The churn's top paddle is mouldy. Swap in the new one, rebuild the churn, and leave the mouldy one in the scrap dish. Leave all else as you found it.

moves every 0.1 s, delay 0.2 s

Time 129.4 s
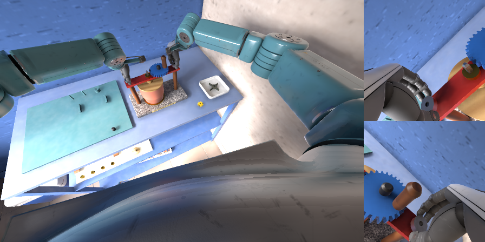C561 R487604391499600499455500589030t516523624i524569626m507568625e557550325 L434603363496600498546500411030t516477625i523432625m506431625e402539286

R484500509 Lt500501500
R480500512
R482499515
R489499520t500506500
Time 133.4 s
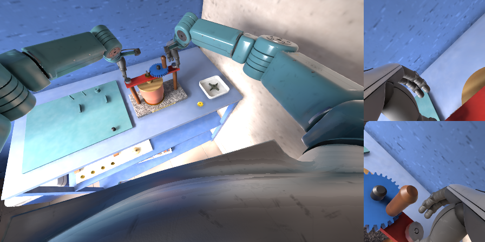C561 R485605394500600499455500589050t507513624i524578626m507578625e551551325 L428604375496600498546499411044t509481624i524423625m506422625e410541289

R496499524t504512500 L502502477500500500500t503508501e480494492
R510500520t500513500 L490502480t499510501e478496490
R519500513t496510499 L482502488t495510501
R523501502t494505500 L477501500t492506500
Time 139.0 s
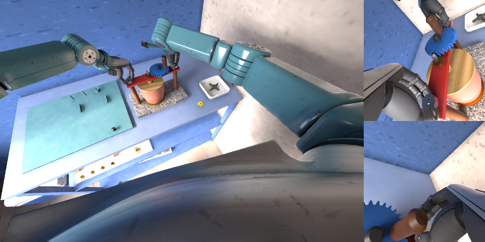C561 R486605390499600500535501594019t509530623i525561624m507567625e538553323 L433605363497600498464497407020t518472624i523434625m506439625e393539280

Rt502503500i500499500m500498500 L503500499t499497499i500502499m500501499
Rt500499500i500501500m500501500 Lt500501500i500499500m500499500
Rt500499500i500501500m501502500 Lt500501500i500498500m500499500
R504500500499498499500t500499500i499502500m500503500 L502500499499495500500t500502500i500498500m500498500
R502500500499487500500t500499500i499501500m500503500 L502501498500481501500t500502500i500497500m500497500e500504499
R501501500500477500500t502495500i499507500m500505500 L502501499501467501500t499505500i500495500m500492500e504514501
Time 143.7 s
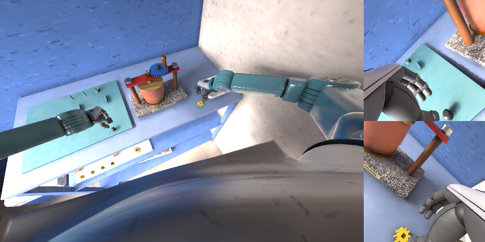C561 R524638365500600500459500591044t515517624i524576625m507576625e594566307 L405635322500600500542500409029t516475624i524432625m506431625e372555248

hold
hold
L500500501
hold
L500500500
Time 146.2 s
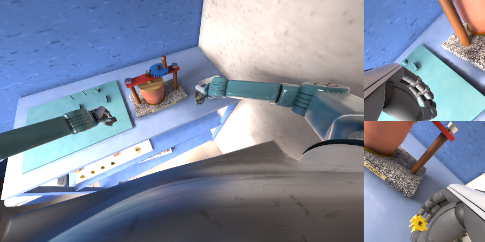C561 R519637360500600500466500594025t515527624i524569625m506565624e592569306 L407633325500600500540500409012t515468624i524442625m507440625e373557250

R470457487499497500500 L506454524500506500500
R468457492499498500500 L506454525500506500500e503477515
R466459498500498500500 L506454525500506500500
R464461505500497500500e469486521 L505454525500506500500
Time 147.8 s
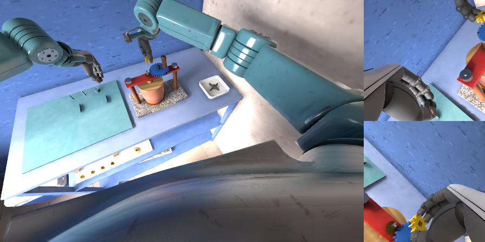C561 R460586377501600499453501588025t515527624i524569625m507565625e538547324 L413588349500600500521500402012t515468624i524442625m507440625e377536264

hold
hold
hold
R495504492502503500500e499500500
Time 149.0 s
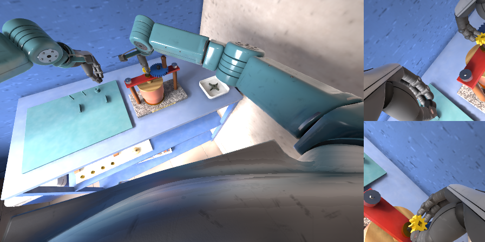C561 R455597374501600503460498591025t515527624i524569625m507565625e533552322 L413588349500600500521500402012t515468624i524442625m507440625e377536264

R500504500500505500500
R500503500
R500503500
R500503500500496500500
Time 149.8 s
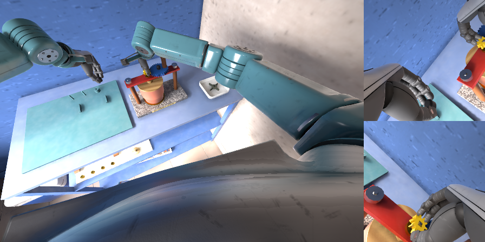C561 R455600374501600503457497590025t515527624i524569625m506565625e532554321 L413588349500600500521500402012t515468624i524442625m507440625e377536264

R501506500
R500505500
hold
hold
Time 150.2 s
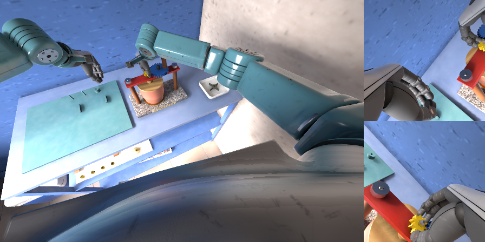C561 R455603374501600503450498587025t515527624i524569625m506565625e534555321 L413588349500600500521500402012t515468624i524442625m507440625e377536264

hold
R500500500500499500500t501505499i499496499m500499499
Rt500499500i500499500m500499500
Ri500501500m500501500
R500499500t500499500i500502500m500502500
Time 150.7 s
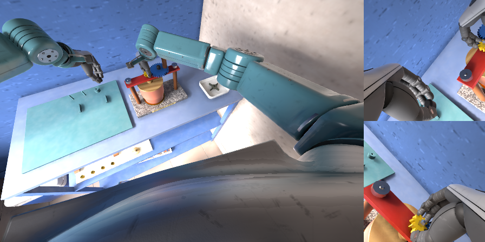C561 R455603374501600503450498586026t515527624i524569625m506566625e534555321 L413588349500600500521500402012t515468624i524442625m507440625e377536264

R500494500t500498500i500502500m500503500
R500487500t500501500i500499500m500501500
R502478500t500494500i500505500m500507500
R505472500500499500500t500489500i500511500m500512500
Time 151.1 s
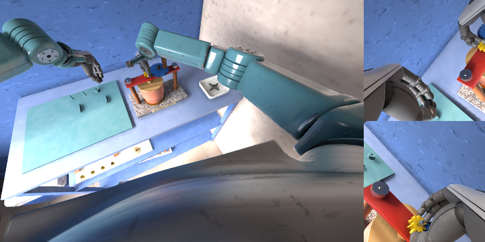C561 R455601374501600503450498586030t515525624i524571625m506568625e534555321 L413588349500600500521500402012t515468624i524442625m507440625e377536264

R514467501499498500500t500484500i500517500m500516500e516483508
R524464501499497500500t500483500i500518500m500517500 L502500501
R536469501499497500500t501482500i500518500m500517500 L512501508500498500500
R544477502499497500500t501485500m500514500 L524502515500495500500
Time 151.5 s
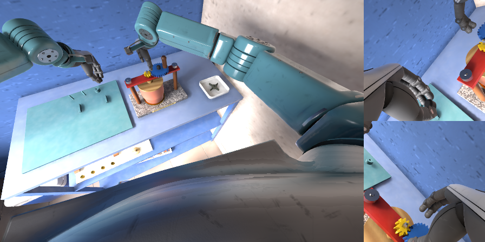C561 R460589374501600503448498585056t515512625i524585625m506582626e538550324 L413588349500600500521500402012t515468624i524442625m507440625e377536264

R549485503498497500500 L533503522500493500500e527499531
R550491502498497500500i499500500 L538503526500492500500e534498534
R551495501499497500500 L541502527500492500500
R550498501499497500500i500499500 L542503526500492501500
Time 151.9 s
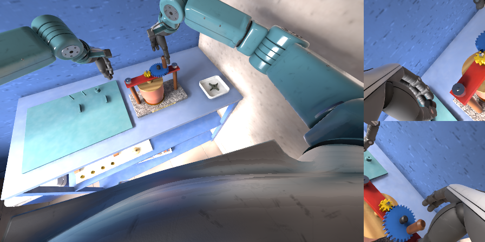C561 R478579375500600502444499583089t515495625i524600625m506598626e555547326 L423589356500600500528500404012t515468624i524442625m507440625e384537272

R545505501499497500500 L541503526500492501500
R537509501499497500500 L539502526501492500500
R521507501 L534502523501493500500t501491498m499505499
R507503501 L527502517501495500500t501489497m499505498
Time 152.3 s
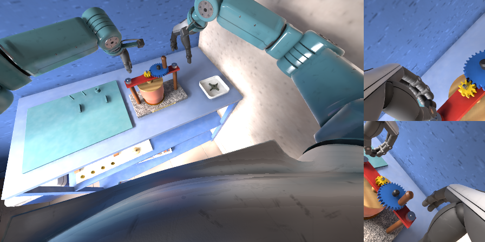C561 R498580375500600501440499580089t515495625i524598625m506599626e574548323 L441591368500600499539499408012t515468624i524442625m507440625e402538286

L515501509500497500500i499505498m499506498
hold
L500500501501500500500
hold
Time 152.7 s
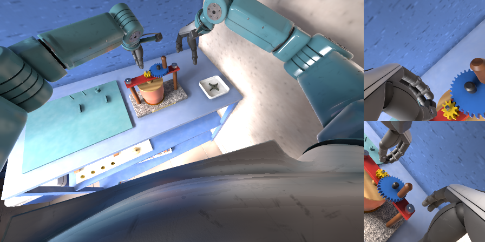C561 R502581375500600500440500580089t515495625i524598625m506599626e579549321 L450591374500600499546500411011t515467624i524442625m506440625e418539292

hold
L508505500501500501500e506499502
L514509500502500501500
L512510500
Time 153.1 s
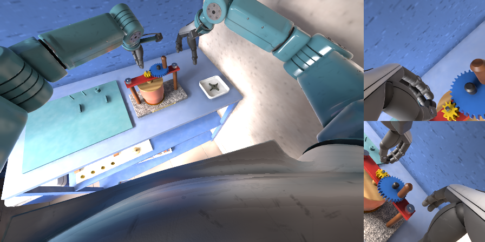C561 R502581375500600500440500580089t515495625i524598625m506599626e579549321 L451591374500600501546501411011t515467624i524442625m506440626e418539292

L506509500501500501500
L502508500
L501508500
L500508500
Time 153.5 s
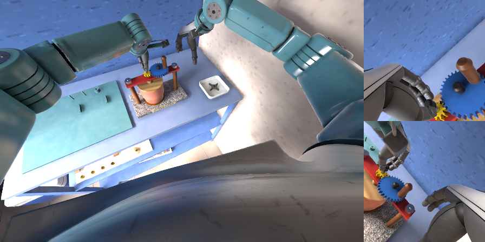C561 R502581375500600500440500580089t515495625i524598625m506599626e579549321 L455595374498600503545503411011t515467624i524442625m506440626e421540293

L500508500t501492498i500504499m500504499
Lt500497500i500501500m500501500
Lt500501500i500499500m500499500
Lt500501500i499498500
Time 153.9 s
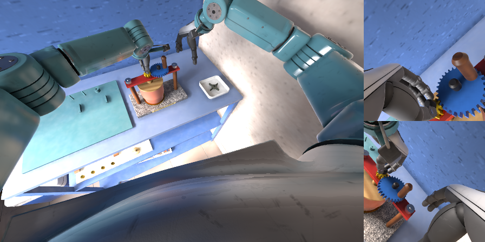C561 R502581375500600500440500580089t515495625i524598625m506599626e579549321 L455599374498600503545503411012t515468624i524442625m506440626e422542293

Lt500502500i500498500m500498500
Lt500502500i500497500m500497500
Lt500505500i500493500m500494500
L499494501500500498500t500506500i500493500m500493500
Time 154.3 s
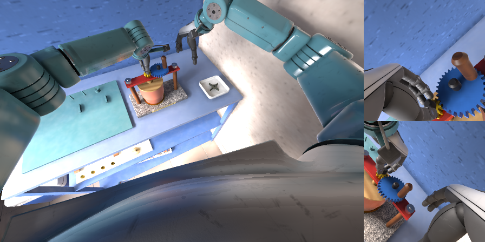C561 R502581375500600500440500580089t515495625i524598625m506599626e579549321 L455599374498600503545503411016t515470625i524440625m506438626e422542293

L497487503500500496500t500504500i500494500
L493487511500500496500
L490493516500500496500m500500499
R500500500 L493499512
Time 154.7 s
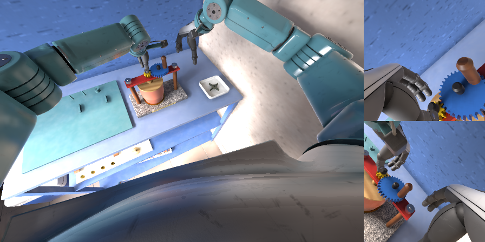C561 R502581375500600500440500580089t515495625i524598625m506599626e579549321 L454595375502600503545502411029t515475625i524432625m506431626e421541293

L498504505
L500506501
L500507500
L500509500
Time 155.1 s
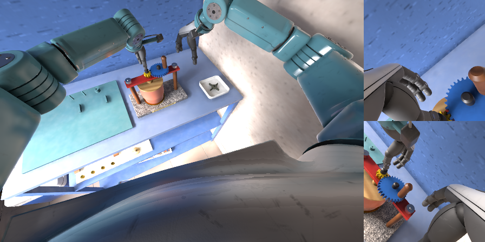C561 R502581375500600500440500580089t515495625i524598625m506599626e579549321 L452595379505600503545500411029t515475625i524431625m506432625e423541293

L500512500
L499515500t501500500
L499517500
L499517500
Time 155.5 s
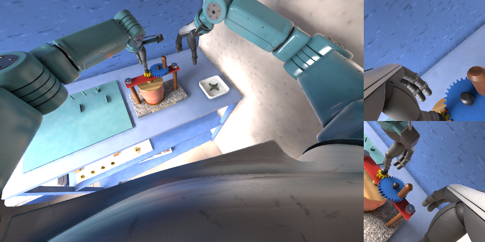C561 R502581375500600501440499580089t515495625i524598625m506599626e579549322 L452596380505600503545500411029t514475624i524431625m506432625e423542294

L499515500
L498506500t502500501
L499497499500500501500
L504496492499500503500e495493499
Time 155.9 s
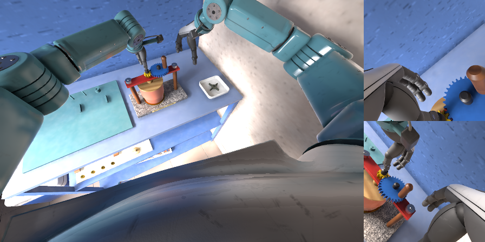C561 R502581375500600501440499580089t515495625i524598625m506599626e579549322 L452596380505600502545499411028t514474624i524431625m506432625e423542294

L509497484499500505500
L508503485499500504500t499500500
L504509493t499496500i500503500m500502500
L501512498t499494500i500505500m500504500
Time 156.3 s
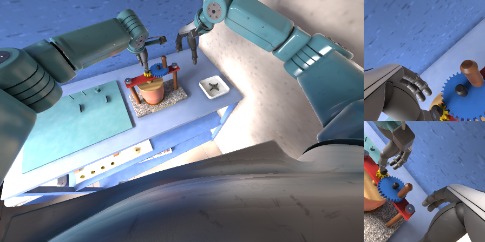C561 R502581375500600500440500580089t515495625i524598625m506599626e579549321 L454595375501600500545500411029t516475625i524431625m506432625e422540293

L501510500t500494500i500505500
L500506500t500495500i500505500m501504500
L500502500t500495500i500505500m501504500
Lt500495500i500505500m500504500
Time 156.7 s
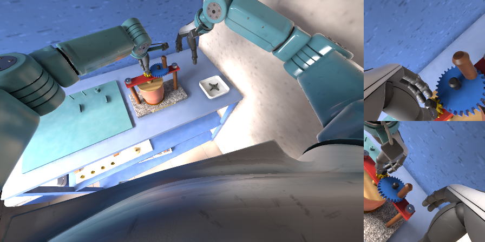C561 R502581375500600500440500580089t515495625i524598625m506599626e579549321 L455599374500600500545500411019t515469625i524436625m506435625e422542293

Lt500500499i500505500m500505500
Li499500500m500505500
Lt500494498i499502499m500500499
Lt501487498i499503499m500500499
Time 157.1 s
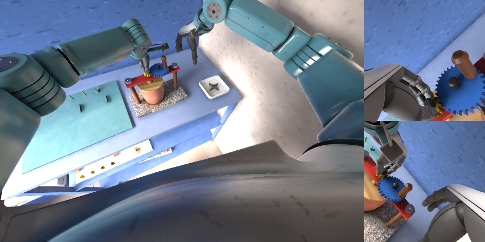C561 R502581375500600500440500580089t515495625i524598625m506599626e579549321 L455599374500600500545500411014t515469625i524441626m507440625e422542293

Lt501487497i499504498m499501498
L500497500i499505498m499503498
L500494501i499506498m500504498
L499491501t501489497m500505499
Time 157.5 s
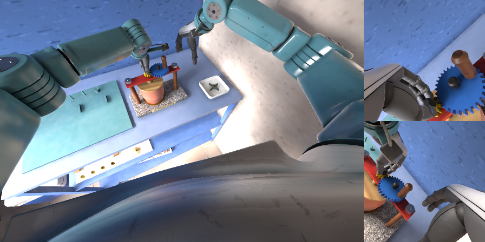C561 R502581375500600500440500580089t515495625i524598625m506599626e579549321 L455599374500600500545500411012t515466625i524440625m506439625e422542293

L499491500t501487496i499507498
hold
L500498501
Lm500505498
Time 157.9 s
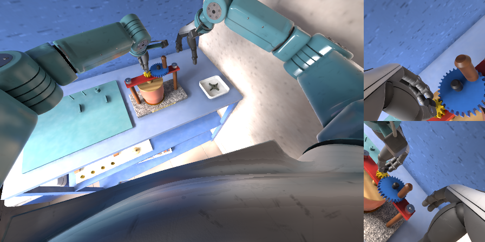C561 R502581375500600500440500580089t515495625i524598625m506599626e579549321 L455596374500600500545500411011t515466625i524440625m506440625e422541293

hold
hold
L500503500
L500506500
L500508500
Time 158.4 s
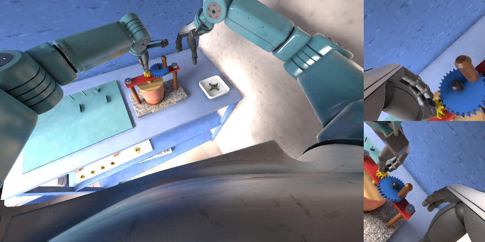C561 R502581375500600500440500580089t515495625i524598625m506599626e579549321 L455596374500600500545500411011t515466625i524441625m506440625e422541293

L500508501t501490497i499504498m500503498
Lt500497499i500501499m500501499
Lt500501500i500499500m500499500
L499500500t500501500i500499501m500499501
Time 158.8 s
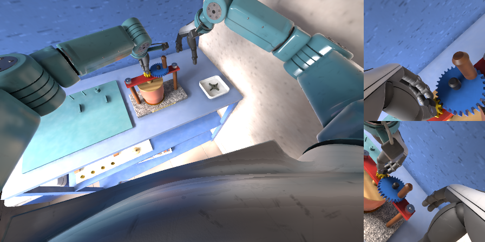C561 R502581375500600500440500580089t515495625i524598625m506599626e579549321 L455599374500600500545500411011t515467625i524441625m506440625e422543293

Lt500501500i500498500m500498500
Lt500502500i500497500m500497500
L500500500t500505500i500494500m500494500
L500495500t500508499i500492500m500493500
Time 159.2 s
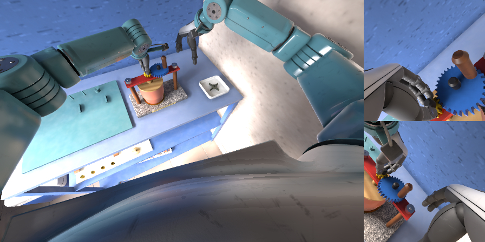C561 R502581375500600500440500580089t515495625i524598625m506599626e579549321 L455599374500600500545500411015t515469625i524439626m506438625e422543293

L500489499t500501499i500499500m500499500
L497484498501500501500t500504500i500496500m500496500
L491484495503500502500t500508500i500491500m500491500e486489498
L480491489505500503500t500514500i500485500m500485500e471492492
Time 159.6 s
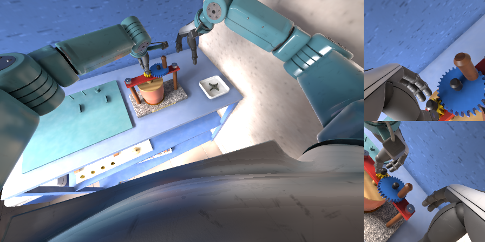C561 R502581375500600500440500580089t515495625i524598625m506599626e579549321 L455597374500600500545500411027t515475624i524432625m506432625e422542293

R498502501t500502500i500497500m500498500 L470499483507500504500t500516500i500484500m500484500e461498487
R492509509503503501500t500508500i500492500m500492500e494502502 L464505480508500504500e457502482
R484517518506506503500t500511500i500489500m500489500 L464507480508500504500
R478524524508509505500i500495500m500496500 L470508482506500503500
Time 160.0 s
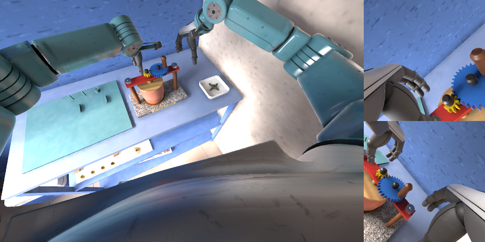C561 R502582375500600500440500580088t515495625i524597625m506598626e578549321 L447593370496600507545508411053t515487624i524419626m506418625e410539290

R476528526509509506500t499503500i500496500m500495500 L478506486505500502500
R479525524509508506500t500499500i500499500m500499500 L488504493
R483519519508507505500t500503500i500497500m500496499 L496501498501500501500
R490511511t500499500i500499500m500500499
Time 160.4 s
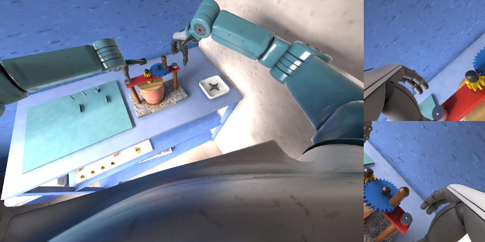C561 R493591385494599511449488585069t515505625i524588625m506590626e571555322 L434596363492598518544520413064t515493624i524414625m507413625e396541282

Rt500504500i500498500m500498500
Rt500500499i500501500m500500501
Rt500502500i500499500m500498500
R500502500t500499500i500501500m500501500 L501502501
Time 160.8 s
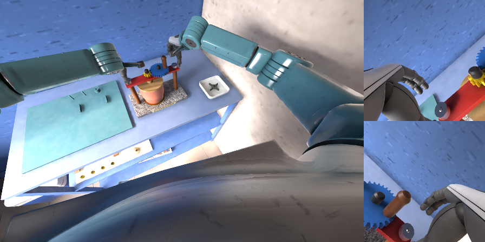C561 R488596390491598518455480587066t515506625i524586625m506587625e566558322 L433596362491598519544521413064t515493624i524414625m507413625e395541281

R498512500 L502512502
R496523499m500501500 L503523503
R497530499 L502530503e508513503
R499530500501500500500t500502500i500497500m500497500 L501531501t500497500i500503500m500503500
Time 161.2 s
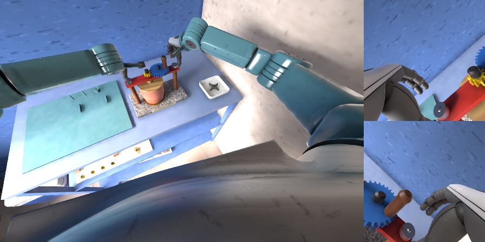C561 R488598390491598518455480587065t515507625i524587625m506587625e565559322 L433598363491598519544521413065t515493624i524414625m507413625e396542282

R500526500t500504500i500495500m500495500 L500527500t500494500i500505500m500505500
R500520500m500495500 L501520500500500500500m500505500
R500511500t500504500i500495500m500495500 L500510500t500495500i500505500m500505500
Rt500504500i500495500m500495500 Lt500496500i500505500m500505500
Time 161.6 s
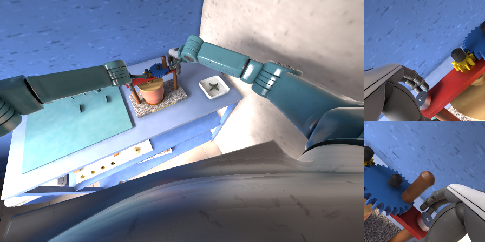C561 R487610390491598519455479587061t515508625i524584625m506585625e563565319 L434610363491598518544521413059t515490624i524416625m506416625e399548282

R500500500t500504500i500495500m500495500 L499500500t500496500i500505500m500505500
Rt500504500i500495500m500495500 Lt500496500i500505500m500505500
Rt500504500i500495500m500495500 Lt500496500i500505500m500505500
Rt500504500i500495500m500495500 L500500500t500496500i500505500m500505500
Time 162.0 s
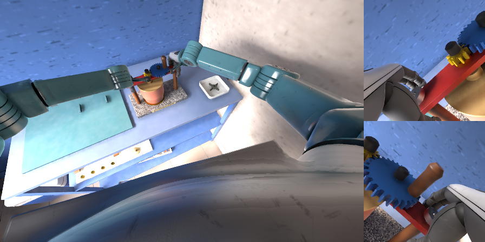C561 R487613390491598519455479587051t515513625i524578625m506578625e563566319 L434613363490598518544521413048t515485624i524422625m506422625e399550282

Rt500504500i500495500m500495500 Lt500496500i500505500m500505500
Rt500505500i500495500m500495500 Lt500496500i500505500m500505500
Rt500505500i500499500m500495500 Lt500496500i500501500m500505500
Rt500505500m500495500 Lt500495500m500505500
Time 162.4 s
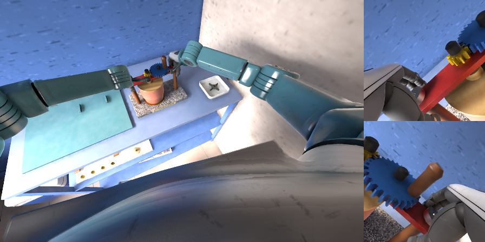C561 R487613390491598519455479587040t516517625i524572626m506572625e563566319 L433613363490598518544521413037t515480625i524428626m506428625e399550282

Rt499505500m500495500 Lt500495500m500505500
Rt499505500m500499500 Lt500495500m500500499
Rt500505500m500501500 Lt500495500m500499500
Rt500506500 Lt500492498i499505499m500505499
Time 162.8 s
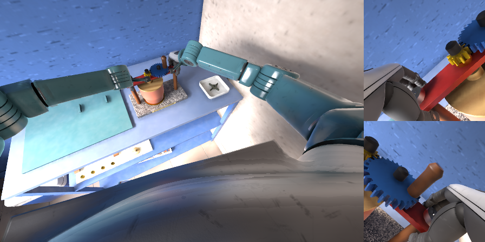C561 R487613390491598519455479587031t515523625i524572626m506567626e563566319 L433613363491598518544521413029t515475625i524429626m506433626e399550282

Rt500506500 Lt502476491i498514496m499514495
Rt501516495i499491498m500490496 Lt505462482i497522493m499522490
Rt504532486i498482495m499482492 Lt506458478i497524492m499521489
Rt506543477i497475492m499477489
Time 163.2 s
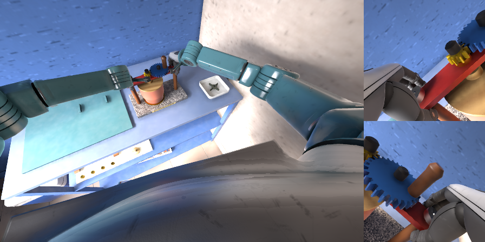C561 R487613390491598519455479587028t515528625i524572626m506568626e563566319 L434613363491598518544520413023t515471624i524430625m506435625e399550282

Rm499480491 Lt505460479m498519491
R499496501501500501500 L500496501
R499491500t506536482i497480494m498484493 L500492501
R499486500t507540478i497478492m498482492 L500486501
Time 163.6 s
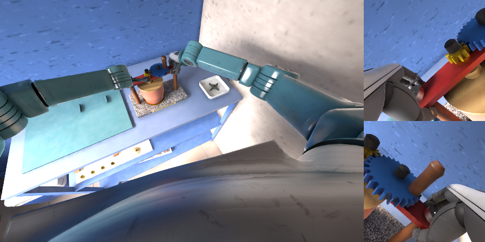C561 R488614390492598518455481587018t514532623i524568625m507562623e563566319 L434614363491598517545519413019t515469623i523432624m508438624e399550282

R499479501e504490504 L501479500
R500472501502499502500i498478493m499482491 L503472498503498501500
R504467498503496502500t507541478 L510468490503496501500
R511464493502494501500 L519465481502494500500e504488505
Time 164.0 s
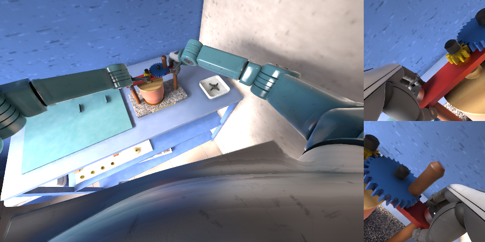C562 R488613389492598516455482587018t514531623i523568624m506562624e564565318 L434612362491598516545518412019t515469623i523432624m507438624e399549281

R516473490501493501500 L525474477501493500500e509492507
R516484490501492501500 L526485476501493500500e514498509
R513500491500492501500 L523500479500493500500e516506508
R508508494500493501500 L517507483500493500500e516510506
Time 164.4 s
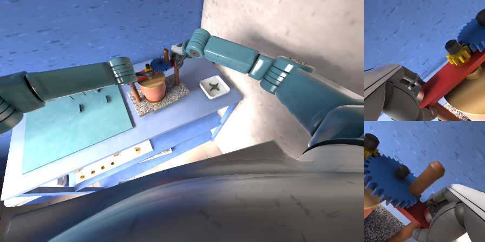C562 R491604388490598518449480583018t514532623i524568624m507562624e570561319 L440603357489598517551520417019t515469623i523433624m507439624e401546283

R504507496 L510507489e511508504
R501503497 L504504495e506504502
R500500497 L501501497e503502501
R499499497 L501500497501500500500e502502501
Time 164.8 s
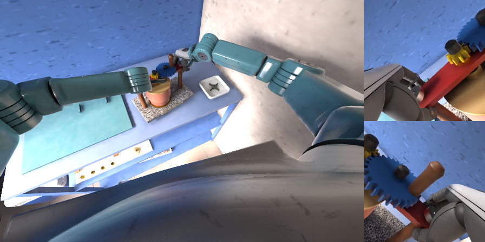C562 R495609386488598516441480579018t514532623i524568624m507562624e575562317 L447609350488598515559519421019t515469623i523433624m507439624e406550285

R500499497 L502500497e502502501
R500499497 L502499497e502501501
L502496497e502499501
Le501499501
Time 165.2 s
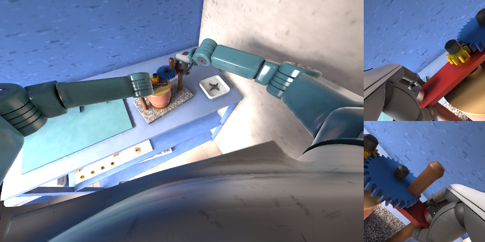C562 R495613387488598516441480578018t514532623i524568625m507562624e574564316 L447613350487598515559520422019t515469623i523433624m507439624e407552285

hold
hold
R501502497501499501500t505532486i498484496m499486494 L502503497t504468486i498516495m498514493
Rt501511497i499494499m500495498 Lt501489497i499506499m499505498e502499501
